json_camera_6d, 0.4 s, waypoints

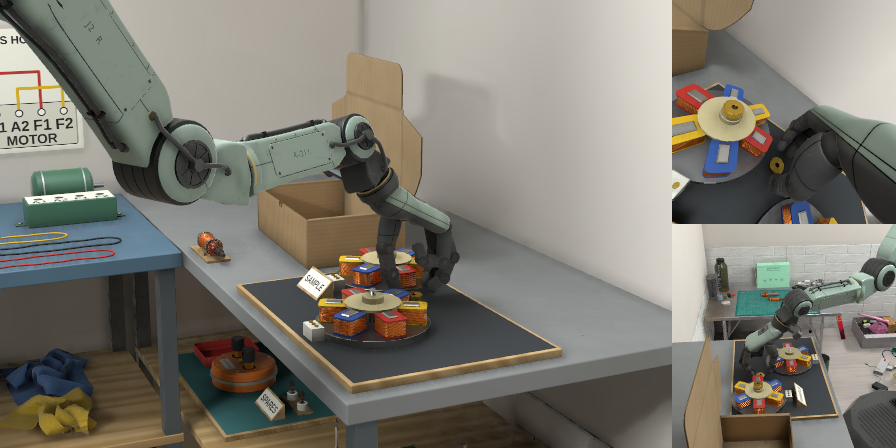R 119 88 1663, 0 97 25, 92 -10 37, 40, tips 20 27 148, 31 85 150, 8 86 150, -13 49 80. Camera 550, 0 -97 -25
{"arm": {"position": [0.119, 0.088, 1.663], "rotation": [-0.387, -0.229, 0.893, 0.922, -0.096, 0.374], "gripper": 0.040, "thumb": [0.020, 0.027, 0.148], "index": [0.031, 0.085, 0.150], "middle": [0.008, 0.086, 0.150], "ring": [-0.013, 0.049, 0.080]}}

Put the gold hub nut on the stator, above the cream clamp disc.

{"arm": {"position": [0.120, 0.102, 1.667], "rotation": [-0.381, -0.229, 0.896, 0.925, -0.095, 0.369], "gripper": 0.028, "thumb": [0.020, 0.034, 0.148], "index": [0.031, 0.078, 0.150], "middle": [0.008, 0.078, 0.150], "ring": [-0.013, 0.049, 0.080]}}
